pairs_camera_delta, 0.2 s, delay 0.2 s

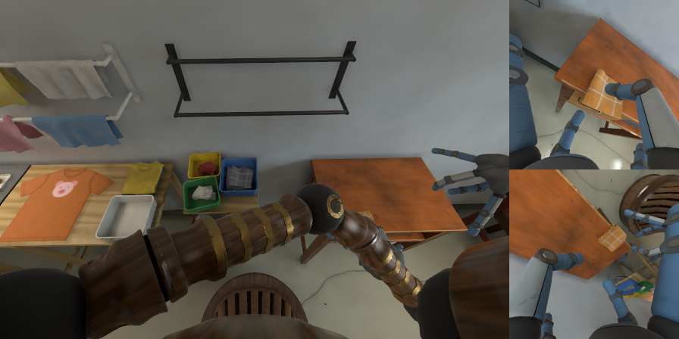R 657 68 682, -35 42 84, -94 -19 -29, 60, tips 0 -40 179, 146 0 158, 0 40 179, -146 0 157. L 429 273 787, -2 -29 96, 21 -94 -28, 63, tips 0 41 179, 145 0 158, 0 -42 179, -146 0 158. Base. Head 0 54. Camera 860, 0 -58 -82

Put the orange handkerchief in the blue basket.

R: position x=+2 y=-3 z=-3 rotation rx=-0.1 ry=+0.4 rz=-0.3 grip=+1 thumb thumb_x=+0 thumb_y=+0 thumb_z=+0 index index_x=+0 index_y=+0 index_z=+1 middle middle_x=+0 middle_y=+0 middle_z=+0 ring ring_x=+0 ring_y=+0 ring_z=+0 | L: position x=+48 y=+21 z=+33 rotation rx=+1.5 ry=+0.7 rz=-0.2 grip=-1 thumb thumb_x=+0 thumb_y=+0 thumb_z=+0 index index_x=+0 index_y=+0 index_z=+0 middle middle_x=+0 middle_y=+0 middle_z=+0 ring ring_x=+0 ring_y=+0 ring_z=+0
